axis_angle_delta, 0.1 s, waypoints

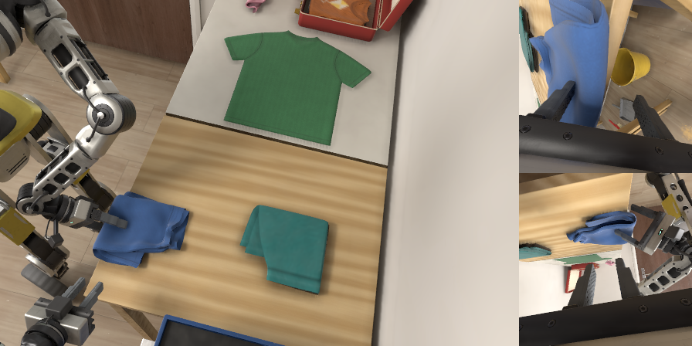R 462 -161 939, -20 83 -53, -96 -28 -8, 30. L 349 3 784, 69 34 -63, -61 -18 -77, 85. Base. Camera 823 -217 1836, -19 47 -86, 87 50 8

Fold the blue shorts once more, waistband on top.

right position: 0.0 0.0 0.0
left position: -0.5 -0.1 -0.2; rotation: -0.12 0.98 -0.14 0.4; gripper: 8.5
base: 0.0 0.0 0.0
